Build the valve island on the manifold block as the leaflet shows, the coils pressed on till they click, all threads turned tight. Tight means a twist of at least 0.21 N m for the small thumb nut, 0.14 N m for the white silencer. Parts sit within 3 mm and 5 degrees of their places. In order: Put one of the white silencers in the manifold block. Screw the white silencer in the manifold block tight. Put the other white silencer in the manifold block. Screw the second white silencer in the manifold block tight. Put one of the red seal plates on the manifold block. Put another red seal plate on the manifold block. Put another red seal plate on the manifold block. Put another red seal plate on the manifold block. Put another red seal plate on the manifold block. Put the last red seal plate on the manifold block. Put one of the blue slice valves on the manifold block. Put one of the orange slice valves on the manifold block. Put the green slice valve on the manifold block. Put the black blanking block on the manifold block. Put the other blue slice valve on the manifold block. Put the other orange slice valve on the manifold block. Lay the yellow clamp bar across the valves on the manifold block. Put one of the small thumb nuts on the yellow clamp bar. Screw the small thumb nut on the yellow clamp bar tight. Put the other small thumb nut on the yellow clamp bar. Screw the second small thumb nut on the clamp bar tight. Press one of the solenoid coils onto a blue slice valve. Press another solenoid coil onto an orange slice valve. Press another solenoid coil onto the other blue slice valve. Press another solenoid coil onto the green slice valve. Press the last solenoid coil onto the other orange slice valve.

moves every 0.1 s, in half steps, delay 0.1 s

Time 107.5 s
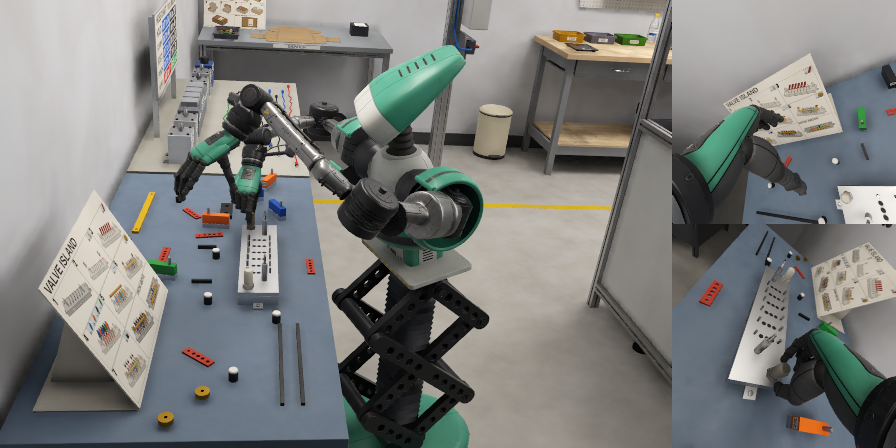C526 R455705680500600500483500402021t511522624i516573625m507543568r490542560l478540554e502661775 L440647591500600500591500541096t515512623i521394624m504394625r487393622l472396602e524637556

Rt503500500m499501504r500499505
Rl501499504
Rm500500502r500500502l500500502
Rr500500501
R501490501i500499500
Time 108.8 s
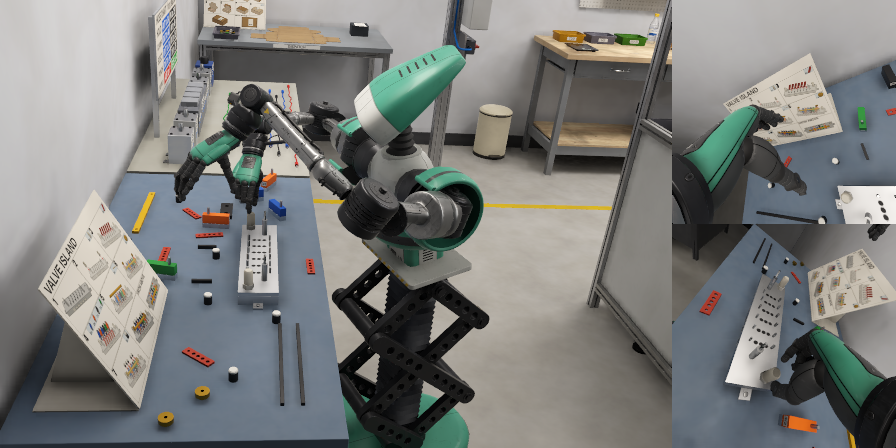C526 R455696680500600500483500402021t515522624i515572625m506543574r490540566l478539560e501660774 L440647591500600500591500541096t515512623i521394624m504394625r487393622l472396602e525637556

R500498500
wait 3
Rt500499501i500502501
Rt500491502i499511502
Rt500479501i499522501
Rt500472499i500527498
Rt500475497i501521496
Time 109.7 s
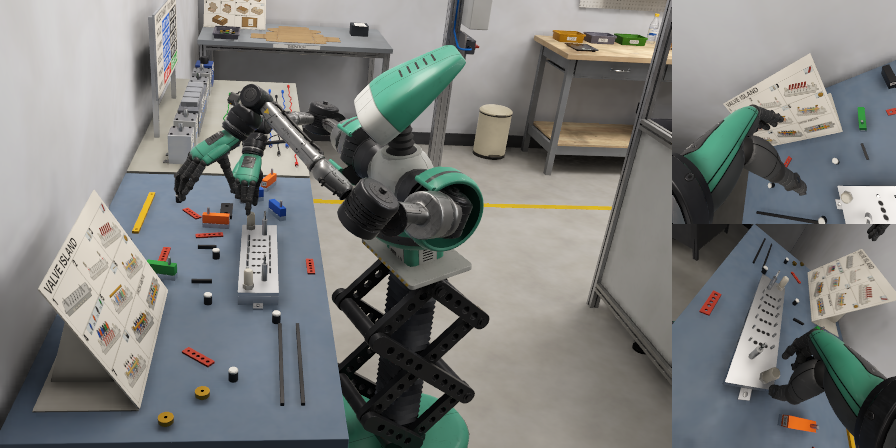C526 R455696680500600500483500402037t515512626i514584627m506543574r490540566l478539560e501660774 L440647591500600500591500541096t515512623i521394624m504394625r487393622l472396602e525637556

hold
hold
hold
hold
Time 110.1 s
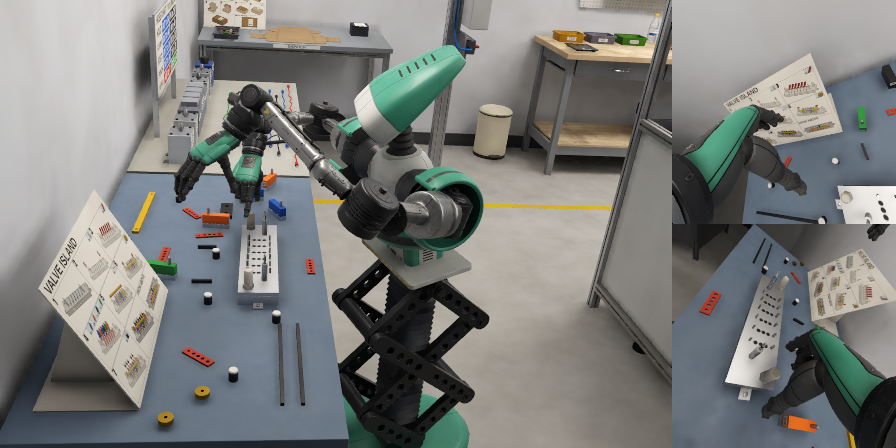C526 R455696680500600500483500402070t515488623i515601625m506543574r490540566l478539560e501660774 L440647591500600500591500541096t515512623i521394624m504394625r487393622l472396602e525637556

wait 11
R486502501500506500500t500509501i499496500
R467504500500514500500
R455508499499522499500t500508501i500498500
R445510498500528500500t500506500
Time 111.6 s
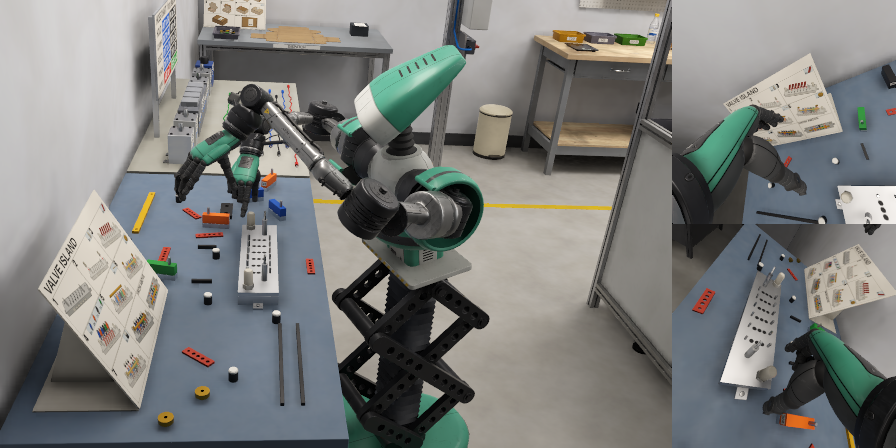C526 R452697680500600500478500402059t515495624i515595627m506543574r490540566l478539560e500660774 L440647591500600500591500541096t515512623i521394624m504394625r487393622l472396602e525637556

R433510499500532500500t500506500i500504498
R426510498500536500500t500505500i500505498
R421514498499538501500t500505497i500509498
R418514498500540503500t500506494
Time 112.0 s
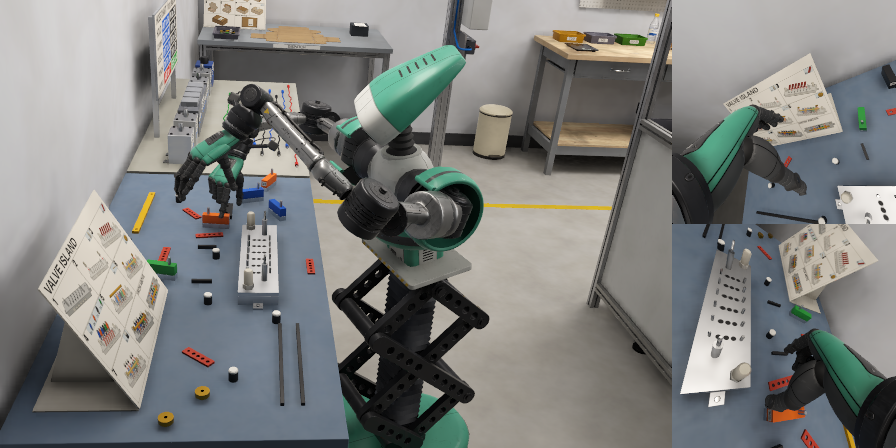C526 R438699679501600500457500410052t515502624i515593627m506543574r490540566l478539560e494659771 L440647591500600500591500541096t515512623i521394624m504394625r487393622l472396602e525637556

R415514498501540501500t500505493
R415514498501540501500t500503494
R415514498500542500500t500505491
R415514498499542501500t500506491
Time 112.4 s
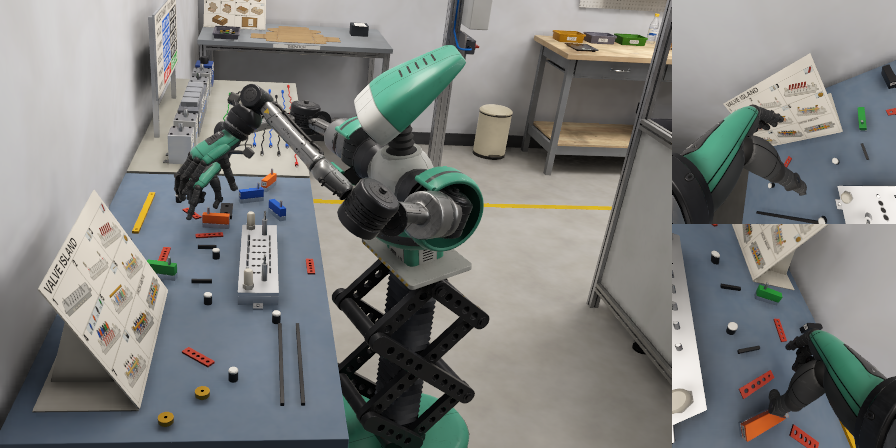C526 R421703679501600500433501426048t515509617i515601625m506543574r490540566l478539560e486658766 L440647591500600500591500541096t515512623i521394624m504394625r487393622l472396602e525637556

R415514498500542503500t501507492e457490464
R415514498501540501500t501505496
R415512498501540501500t501507498
R415514498501542501500t501507499
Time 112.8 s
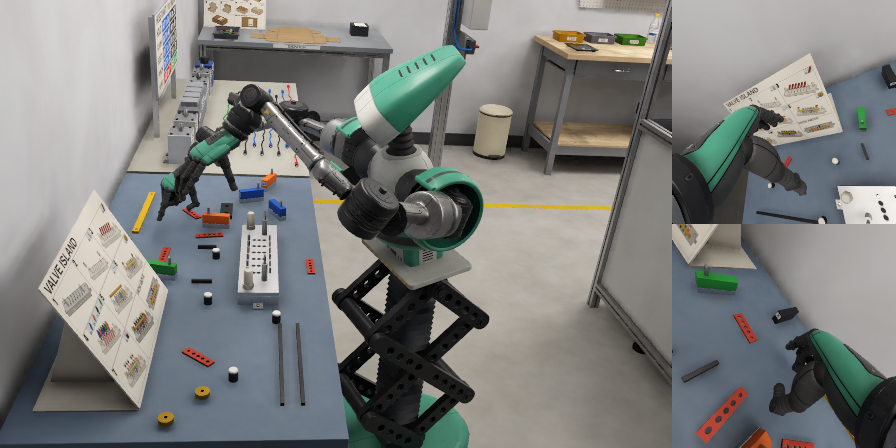C526 R403706679501600499414501449041t516517607i515601625m506543574r490540566l478539560e477657758 L440647591500600500591500541096t515512623i521394624m504394625r487393622l472396602e524637556

R415514498500542503500
R415514498500540503500t500502500
R415514498501540501500
R418512498501540501500
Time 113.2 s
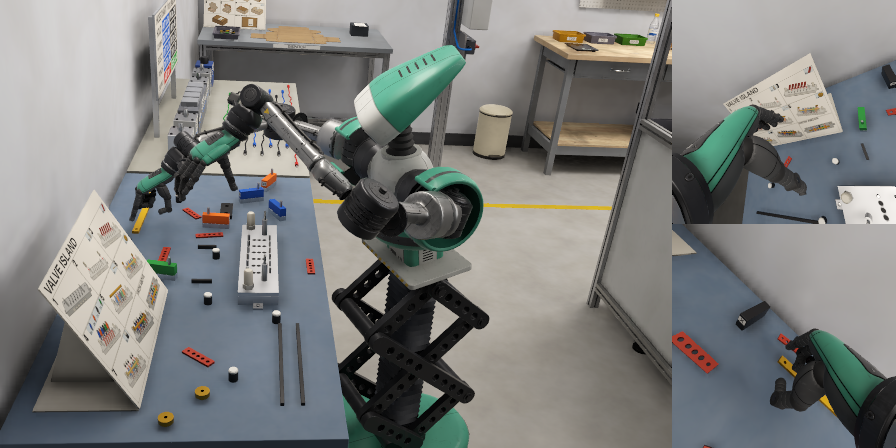C526 R385709679501600499403501476034t517523606i515601625m506543574r490540566l478539560e468657747 L440647591500600500591500541096t515512623i521394624m504394625r487393622l472396602e524637556

R426512498500536503500t500497500i500497501e464494429
R436512499500532503500t500504498i500484503m500500498r500500498l501500498e471500436
R449512500500526503500t500500499i500497500m501500500r500500501l501500500e476506443
R460516499500520500500t500500501i500501499m500500501r500500501e483508450
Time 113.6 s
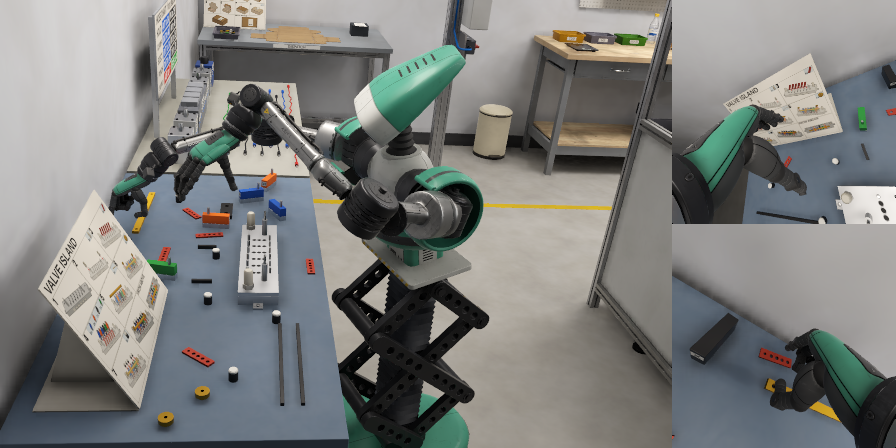C526 R369712679500600499400500502032t517523606i515596627m506543574r490540565l479539559e460657733 L440647591500600500591500541096t515512623i521394624m504394625r487393622l472396602e525637556

R470516500500514500500t500498501i500504498m500500501l500500501
R482518499501510501500i500499499
R492514500i500497500
Ri500496499
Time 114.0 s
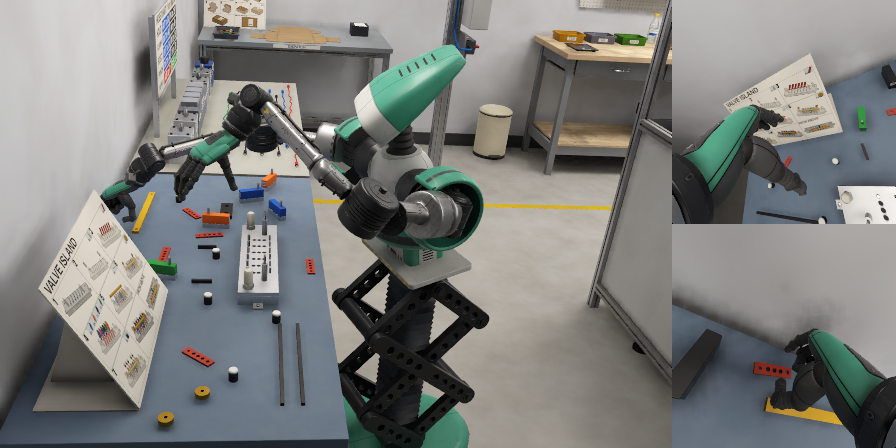C526 R363716679501600500401501513031t517523607i515594626m506543575r490540566l479539560e457659724 L440647591500600500591500541096t515512623i521394624m504394625r487393622l472396602e525637556

Rt500495500i500495498
Ri500495495
Ri500495492
Ri500496492
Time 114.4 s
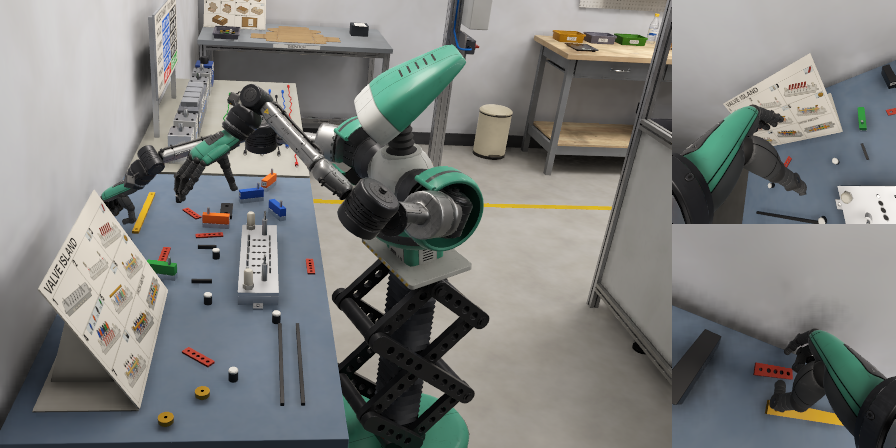C526 R362717679500600500401500514032t517519606i515588623m506543575r490540566l479539560e457659724 L440647591500600500591500541096t515512623i521394624m504394625r487393622l472396602e525637556

Ri500496492
Ri500496492
Ri500495493
Ri501495496
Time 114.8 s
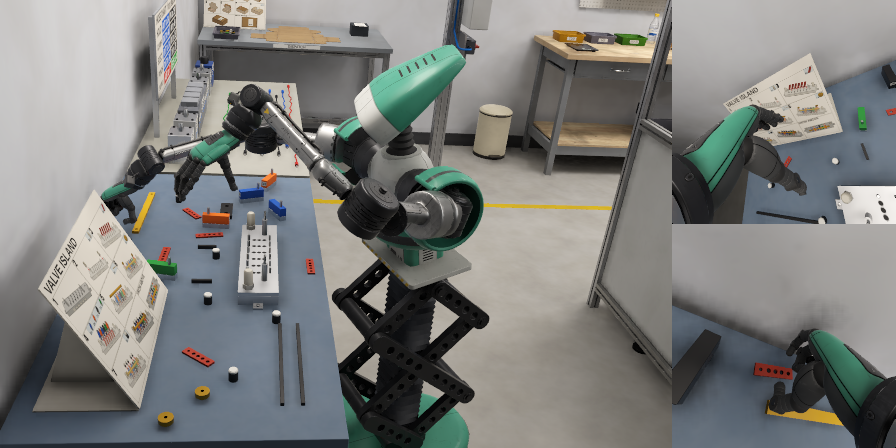C526 R362717678500600500401500514030t517518606i515581612m506543575r490540566l479539560e457659724 L440647591500600500591500541096t515512623i521394624m504394625r487393622l472396602e525637556

Ri501495498
hold
Ri501495500
Ri500495500
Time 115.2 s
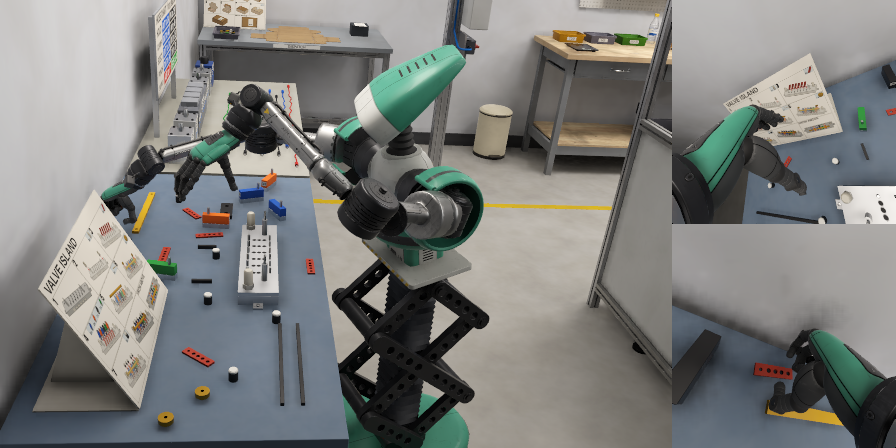C526 R362717679500600500401500514027t517518606i516575608m506543575r490540566l479539560e457659724 L440647591500600500591500541096t515512623i521394624m504394625r487393622l472396602e525637556

Ri500495500
Ri500495500
Ri501495500
Ri501495500
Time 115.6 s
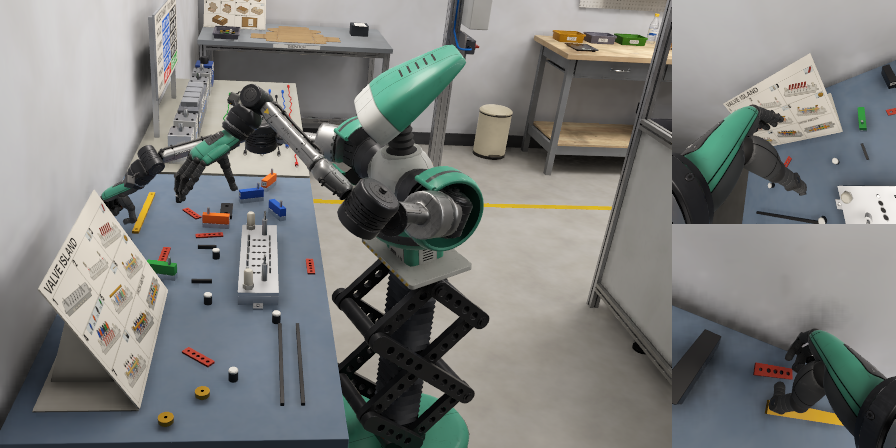C526 R362717679500600500401500514024t517518606i517569608m506543575r490540566l479539560e457659724 L440647591500600500591500541096t515512623i521394624m504394625r487393622l472396602e525637556

Ri501495500
Ri500495500
Ri500495500
Ri500495500
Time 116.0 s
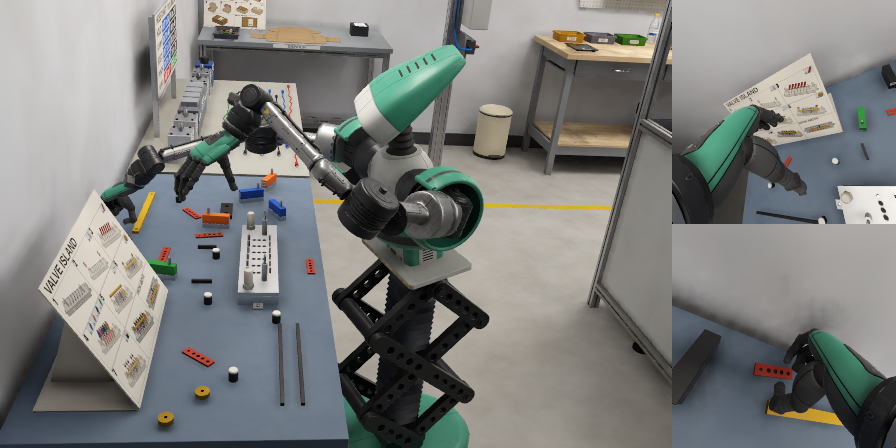C526 R362717679500600500401500514020t517518606i518563608m506543574r490540566l479539560e457659724 L440647591500600500591500541096t515512623i521394624m504394625r487393622l472396602e525637556

Ri501495500
Rt500509498i501493496m500500498r500500498l500500499
Rt499501500i500499500m500501500r500499500l501500500
Rt500503500i500500501m500500501r500500501l500500501
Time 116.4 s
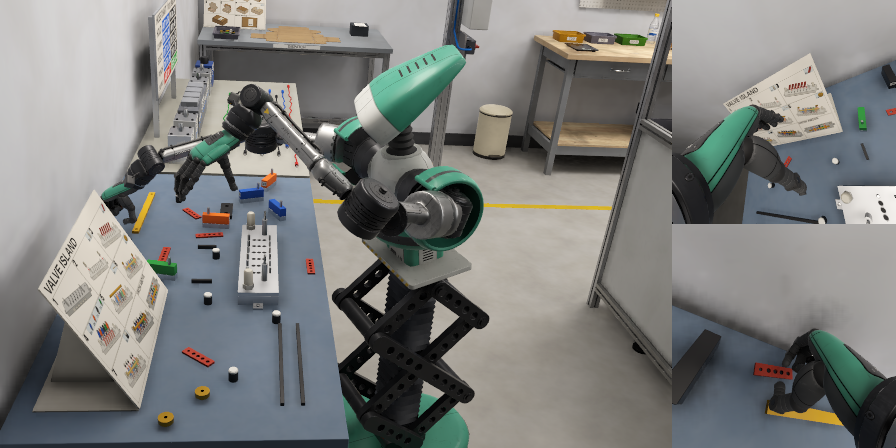C526 R362717679500600500401500514015t517520606i519556607m506543574r490540566l479539559e457659724 L440647591500600500591500541096t515512623i521394624m504394625r487393622l472396602e525637556

Rt501504501m500500501r500500501l500500501
Rt501504500
Rt501505500
Rt501505500
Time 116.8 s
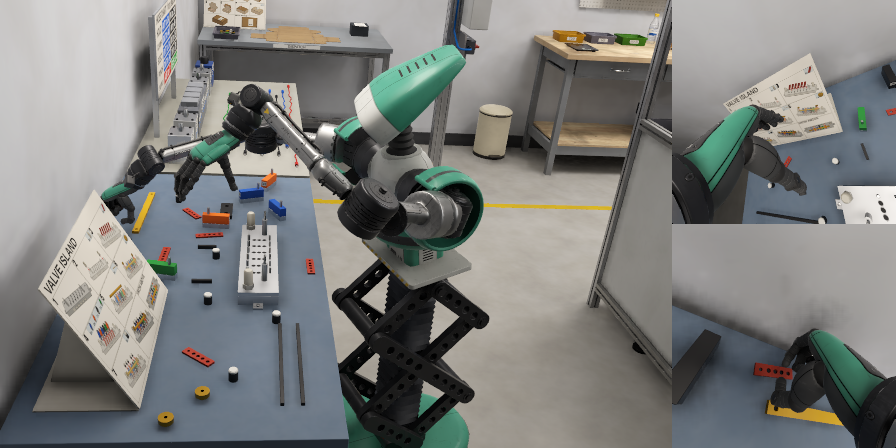C526 R362717679500600500401500514010t517525607i519556608m506543574r490540566l479539560e457659724 L440647591500600500591500541096t515512623i521394624m504394625r487393622l472396602e525637556

hold
Rt500505500
Rt500505500
Rt500505500
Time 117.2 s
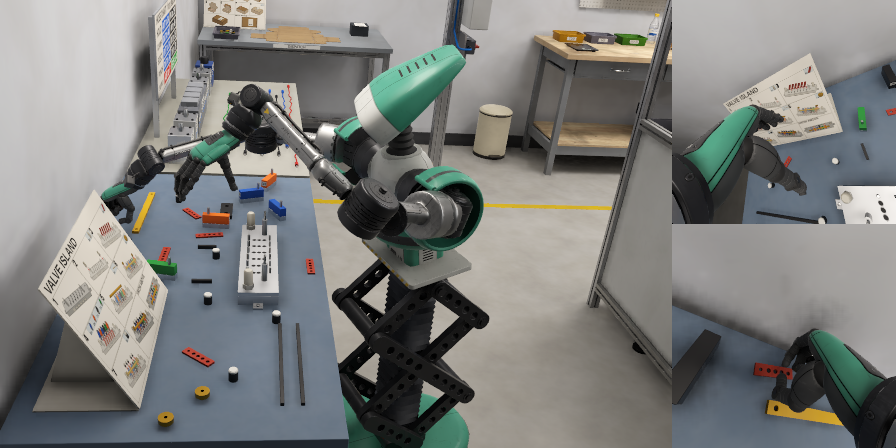C526 R362717679500600500401500514004t518531607i519556608m506543574r490540566l479539560e457659724 L440647591500600500591500541096t515512623i521394624m504394625r487393622l472396602e525637556

Rt500505500
Rt500502498i500497498l500500499
Rt501509494i502490494m500500497r500500497l500500497
Rt500501500i500501500m499500500r500500499l501500500
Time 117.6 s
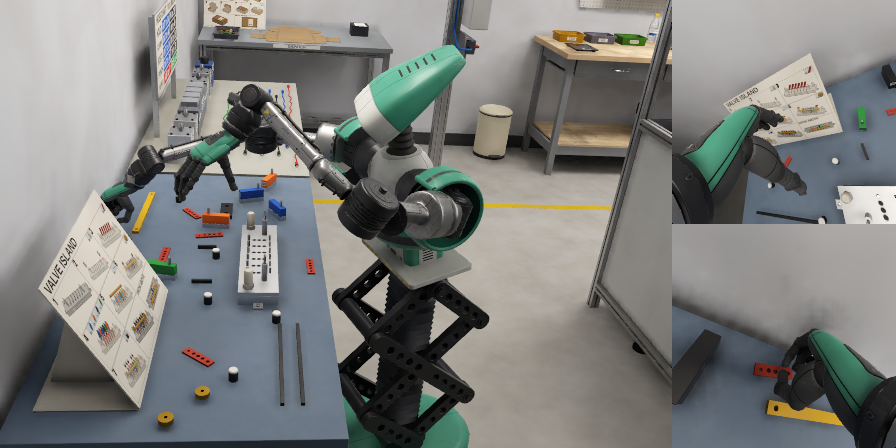C526 R362717679500600500401500514000t518536606i519556608m506543574r490540566l479539560e457659724 L440647591500600500591500541096t515512623i521394624m504394625r487393622l472396602e525637556

Rt500502500i500499500m500500499l501500500
Rt499498503i499505503m500500502r500500502l500500501
Rt499499501r500500501
hold
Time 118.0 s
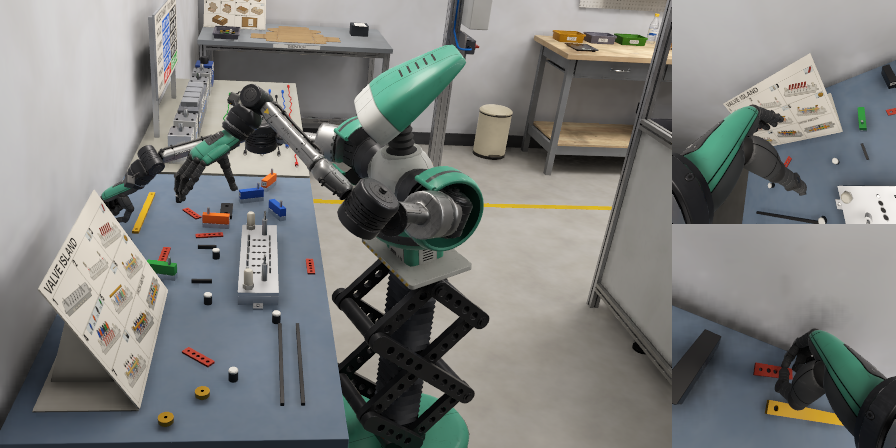C526 R362717679500600500401500514000t518539605i519554607m506543573r490540566l479539559e457659724 L440647591500600500591500541096t515512623i521394624m504394625r487393622l472396602e525637556

hold
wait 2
R500504500
R500516500500498500500
R500524500499496501500
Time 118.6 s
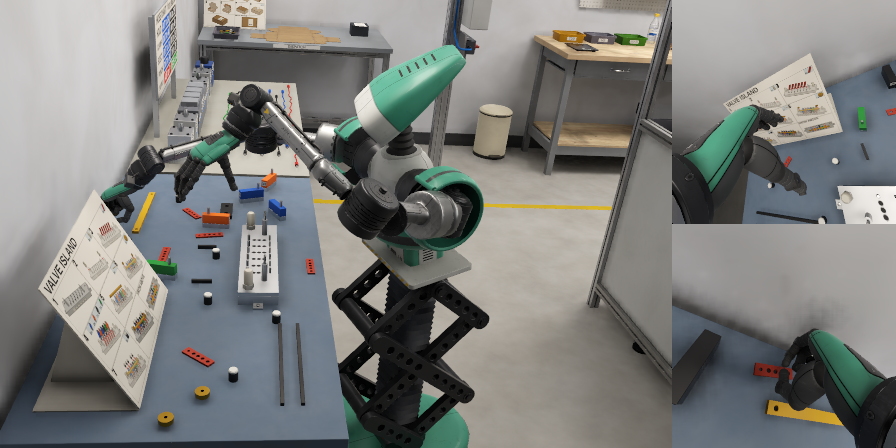C526 R362717679500600500401500514000t517538606i519556608m506543574r490540566l478539559e457659724 L440647591500600500591500541096t515512623i521394624m504394625r487393622l472396602e525637556

R500522500
R500518500
R500512500
R501506499
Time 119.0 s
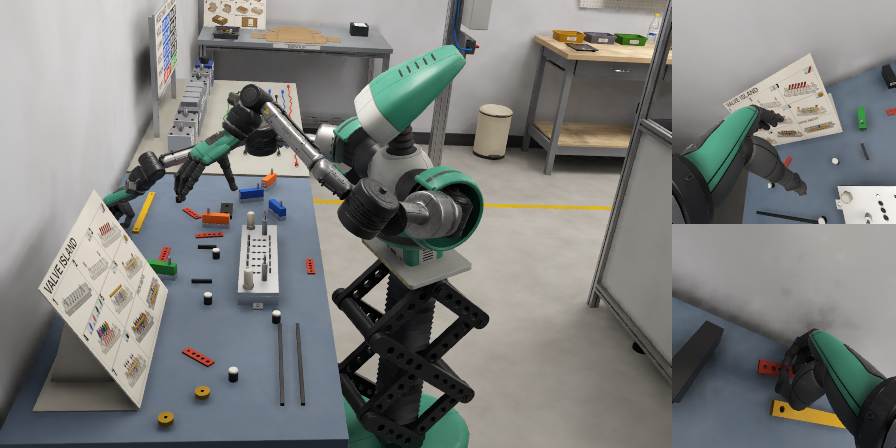C526 R362722678500600500401500512000t517538606i519556608m506543574r490540566l478539559e457661724 L440647591500600500591500541096t515512623i521394624m504394625r487393622l472396602e525637556

R500502500
hold
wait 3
R500502500
hold
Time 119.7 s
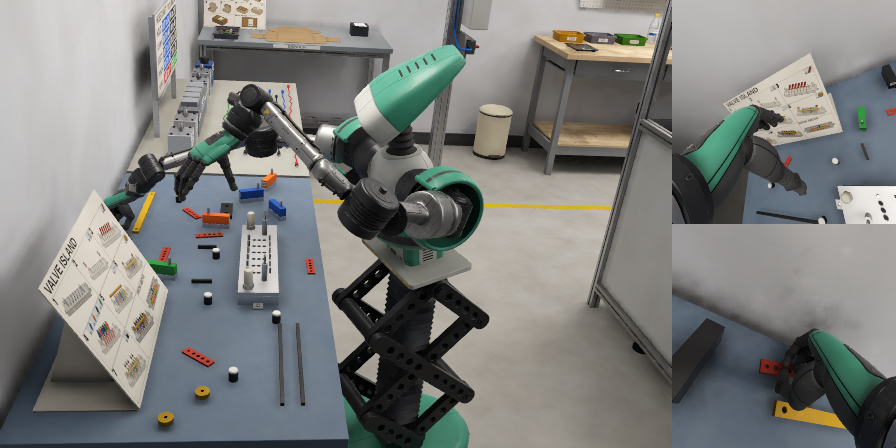C526 R362723678500600499401500512000t517538606i519556608m506543574r490540566l478539559e457662724 L440647591500600500591500541096t515512623i521394624m504394625r487393622l472396602e525637556

R503502500
R507502495
R512502487
R519502479
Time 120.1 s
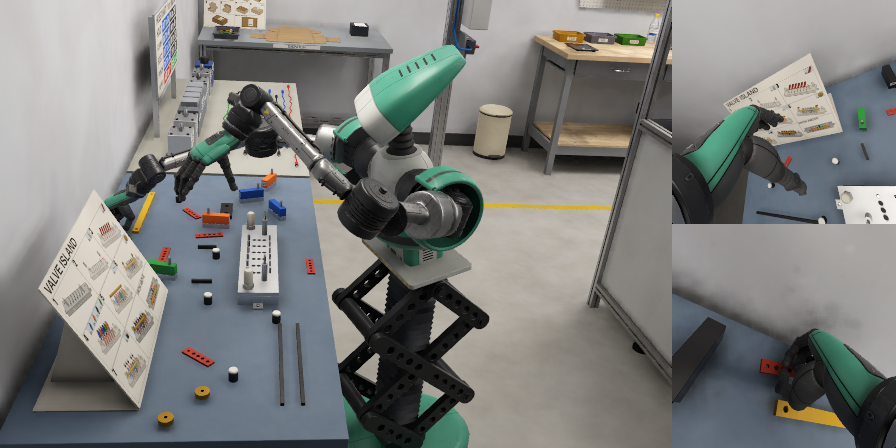C526 R362723678499600499401500512000t517538606i519556608m506543574r490540566l478539559e457662724 L440647591500600500591500541096t515512623i521394624m504394625r487393622l472396602e525637556

R522502476i499500500
R523502475
R524502473
R524502476
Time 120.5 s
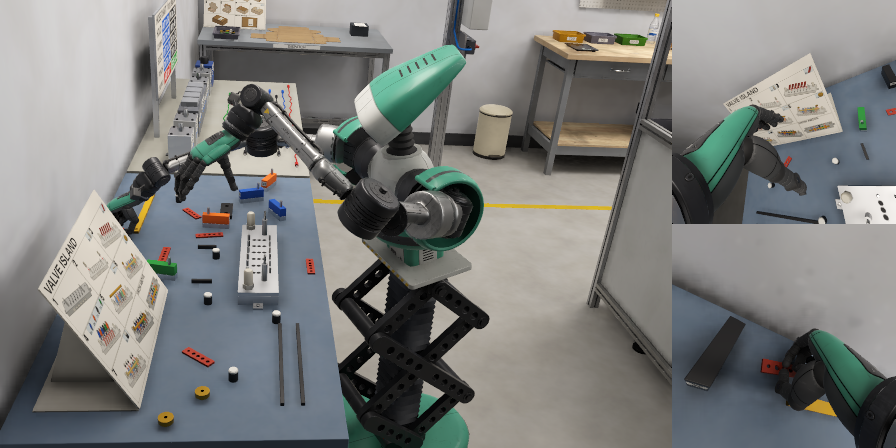C526 R366723673499600499401499512000t517538606i519556607m506543574r490540566l478539559e457662725 L440647591500600500591500541096t515512623i521394624m504394625r487393622l472396602e525637556

R519502479
R512502487
Ri499500501
hold
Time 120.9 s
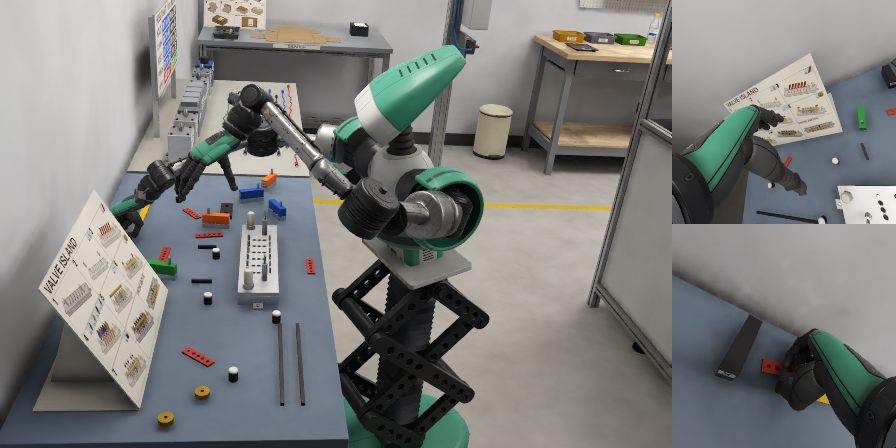C526 R370723669499600499401499512000t517538606i519556607m506543574r490540566l478539559e457661725 L440647591500600500591500541096t515512623i521394624m504394625r487393622l472396602e525637556

hold
R500486500501498499500t500495500i498506501
R500470500501494499500t500490501i497513501
R500468500500486500500t500488501i498515500
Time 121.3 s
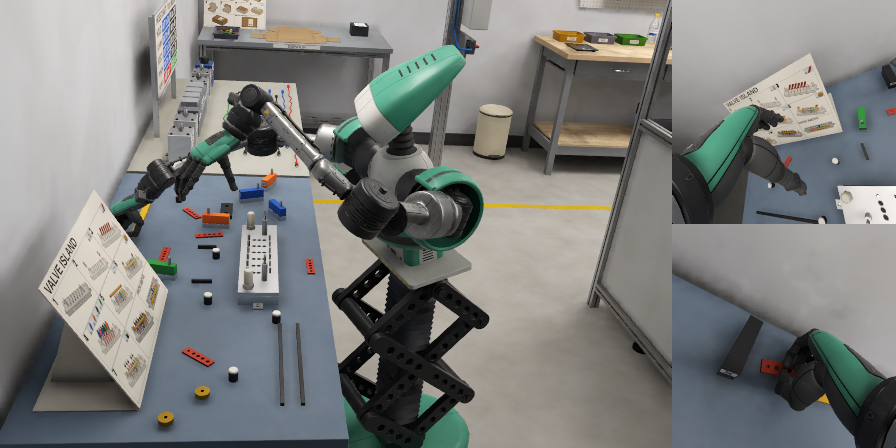C526 R370722669500600500401500511001t517535606i518559608m506543575r490540566l478539559e457661725 L440647591500600500591500541096t515512623i521394624m504394625r487393622l472396602e525637556

R501480501500476500500t500490501i499508499
R501490501500466500500t500495500
R501496499500460500500
R500500500500466500500
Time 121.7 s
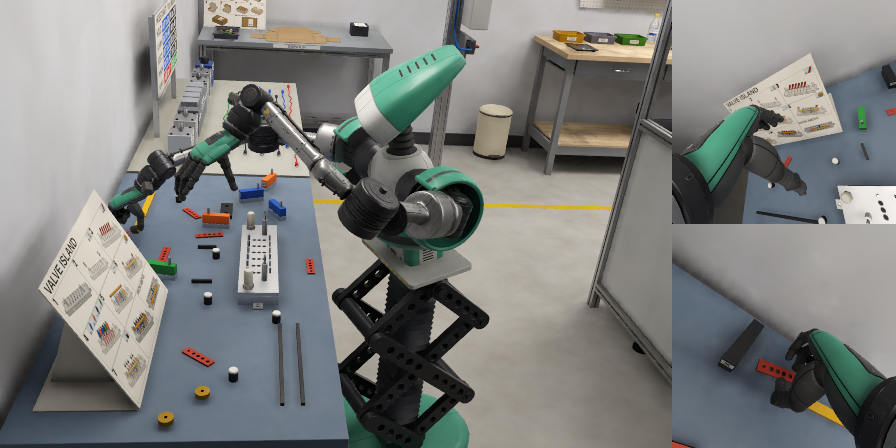C526 R371718669500600500400500491018t517524607i517570608m506543574r490540566l478539559e458660728 L440647591500600500591500541096t515512623i521394624m504394625r487393622l472396602e525637556

R500500500500478500500
R500500500497488500500
hold
hold
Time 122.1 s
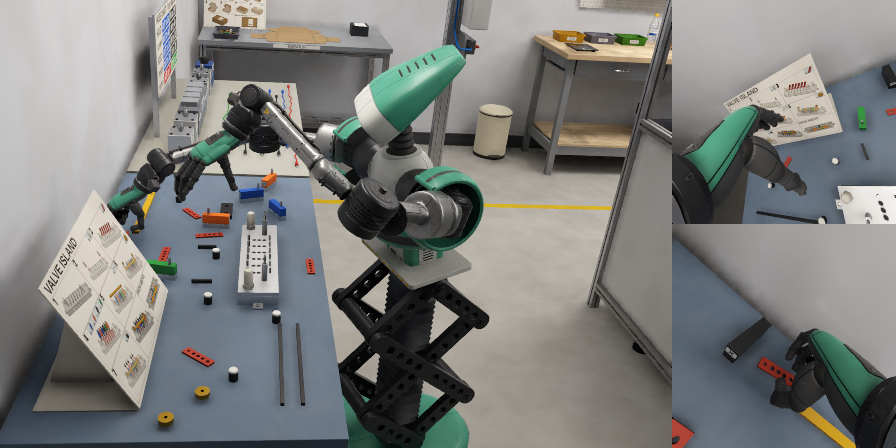C526 R370718669500600499403500477018t517524607i517570608m506543574r490540566l478539559e459661730 L440647591500600500591500541096t515512623i521394624m504394625r487393622l472396602e525637556

R500498500500500500500
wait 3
R500512503
R500524506503500500500
R500528503
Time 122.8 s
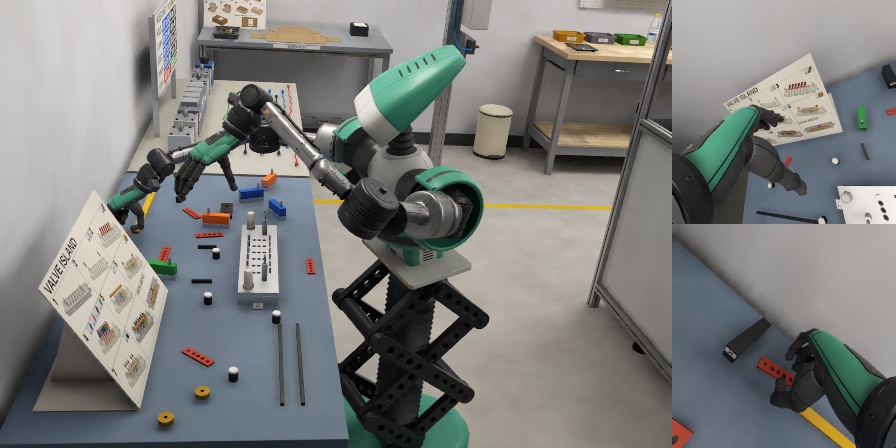C526 R370719669500600499403500477018t517524607i517570608m506543574r490540566l478539559e459661730 L440647591500600500591500541096t515512623i521394624m504394625r487393622l472396602e525637556

R500520500e500500497
R500514500
R500508500
hold
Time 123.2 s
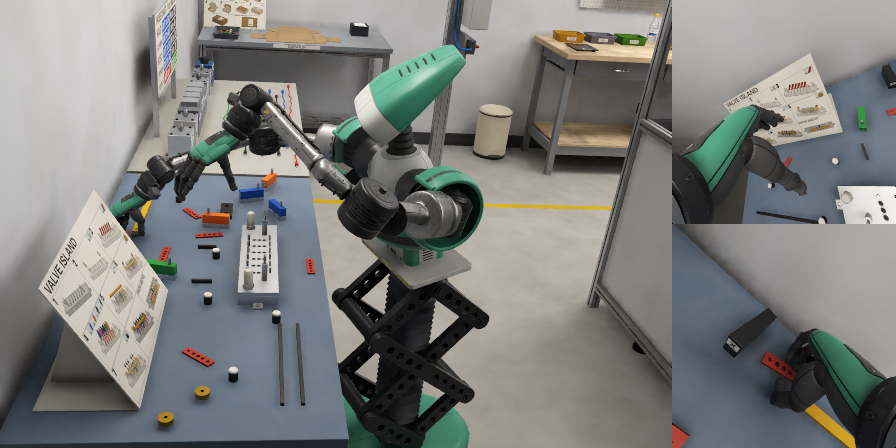C526 R370724670500600501403500477018t517524607i517570608m506543574r490540566l478539559e459662730 L440647591500600500591500541096t515512623i521394624m504394625r487393622l472396602e525637556

hold
R500500500
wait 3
R500502500
R500504500
R500500500
hold
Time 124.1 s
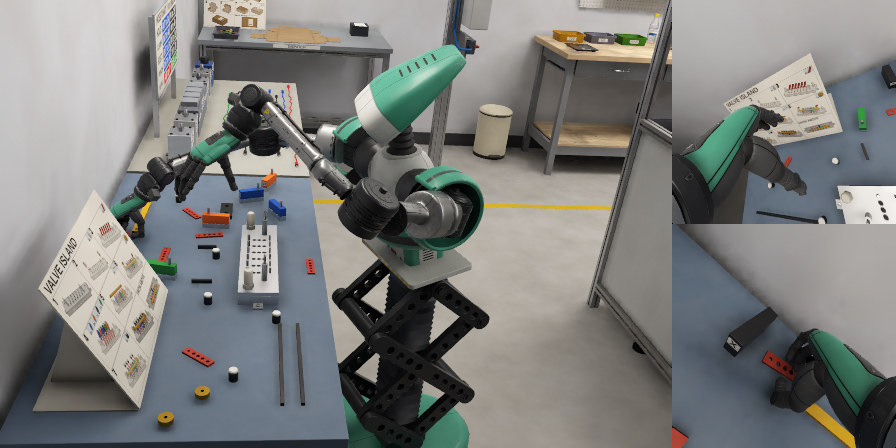C526 R370724670500600501403500477018t517524607i517570607m506543574r490540566l478539559e459663730 L440647591500600500591500541096t515512623i521394624m504394625r487393622l472396602e525637556

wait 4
Rt500501500i500500501
Rt500505500i500495501
hold
R501500501i501495500
Ri501495500
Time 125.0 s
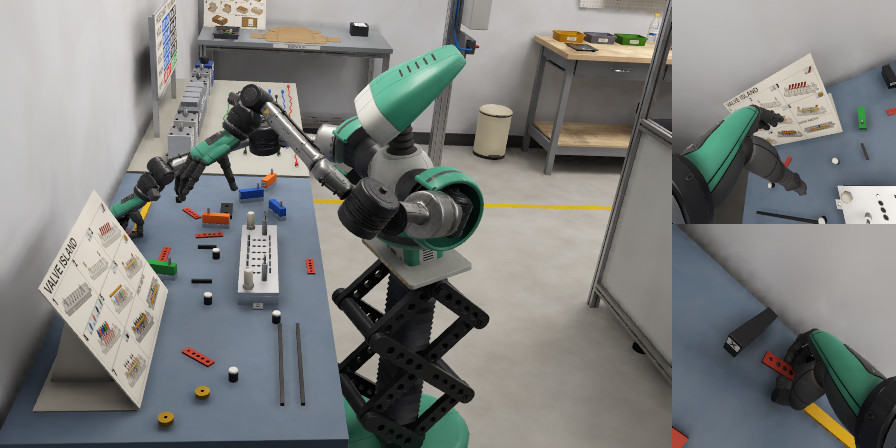C526 R370724670500600501403500477012t517528607i517566608m506543574r490540566l478539559e459663730 L440647591500600500591500541096t515512623i521394624m504394625r487393622l472396602e525637556

Rt500501500i500495500
Rt500502500i500495500
Rt500503500i500497500
Rt500501499i500498499m500500499
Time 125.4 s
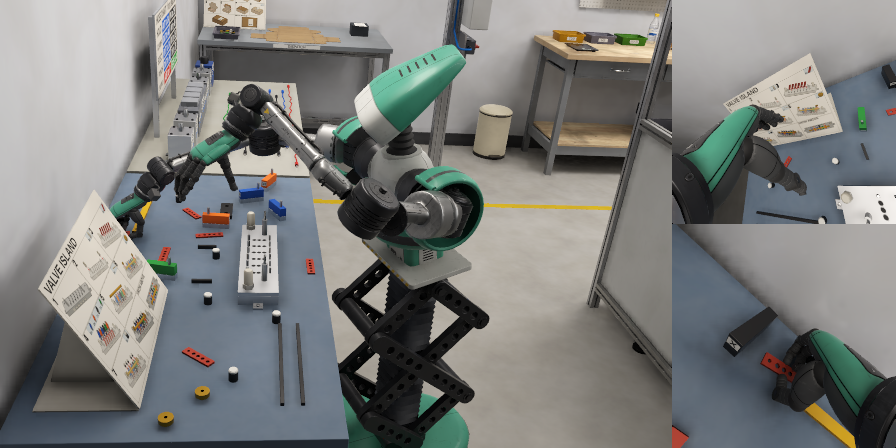C526 R370724670500600501403500477007t517530607i518561608m506543574r490540566l478539559e459663730 L440647591500600500591500541096t515512623i521394624m504394625r487393622l472396602e525637556

Rt501502498i501497498m500500497r500501498l500500498
Rr500500497l501500497
R500494500t501504498i501495498m500500497r500500497
R500484500t500505498i501494498m500500497r500500497l501501498
R500474500i501493497m500500497r500500497l500500498
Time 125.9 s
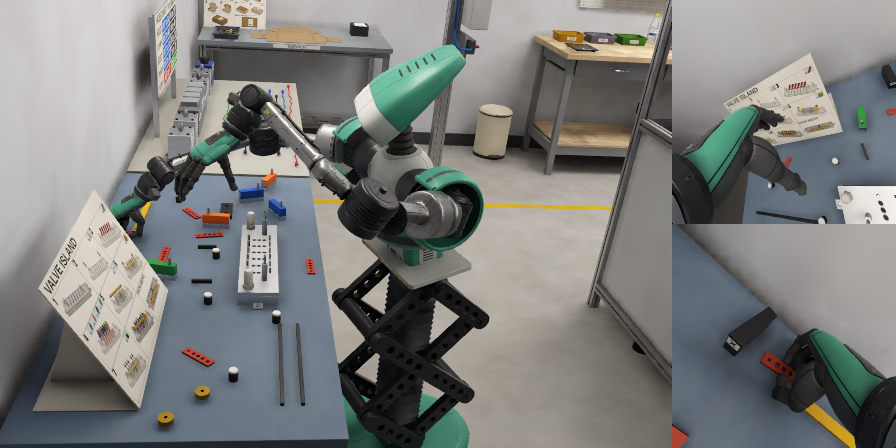C526 R370724670500600501403500477007t518530607i518561608m506543571r490540563l479539557e459663730 L440647591500600500591500541096t515512623i521394624m504394625r487393622l472396602e525637556

R500472500t500505497m500500497r500500497l500500498
R501474501t500506497i501492496m500500497r500500497l500500498
R503476500
R500484500m500500497r500501497l500501498
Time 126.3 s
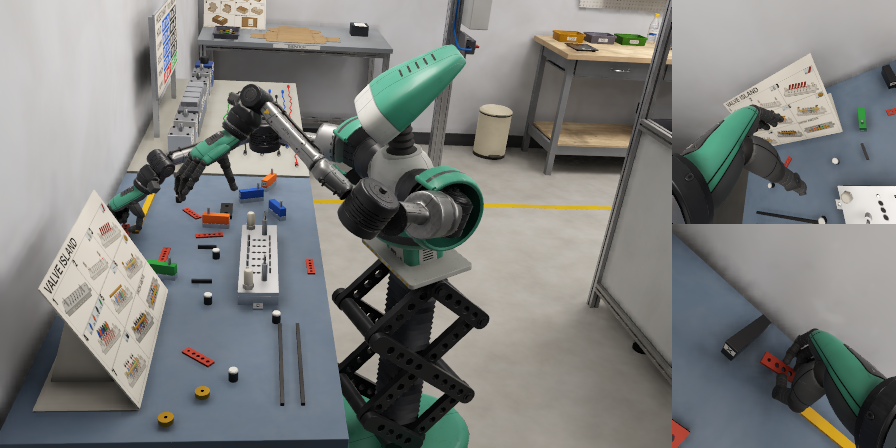C526 R370718670500600501403500477007t518531607i518561608m506543567r490540559l479540554e459661730 L440647591500600500591500541096t515512623i521394624m504394625r487393622l472396602e525637556

R500492500
hold
Rm500501498r499501499l500501499
hold
R511496494500496500500
